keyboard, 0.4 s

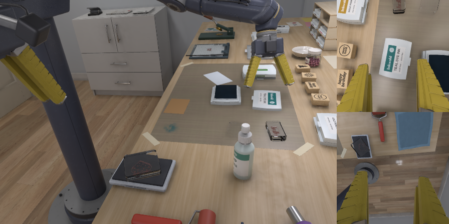R -235 183 307, 0 100 0, -42 0 -91, 110. L 295 405 791, -2 91 -42, -100 0 4, 106. Camera 447, -5 51 86, 99 10 0

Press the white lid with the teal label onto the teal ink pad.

L> a1 f16 w1
